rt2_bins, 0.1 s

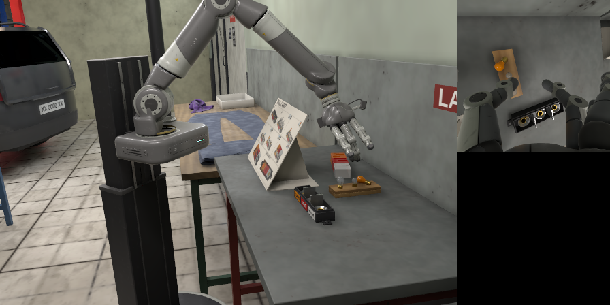R 638 292 149, 45 -7 -89, 47 -83 31, 46, tips 0 -43 176, 30 124 157, 0 27 178, -30 124 157. Base. Camera 1049 -925 533, -58 77 -28, 81 58 -6

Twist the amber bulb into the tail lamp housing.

0 123 144 120 122 126 124 195 128 131 128 128 128 128 128 128 128 128 128 128 128 128 128
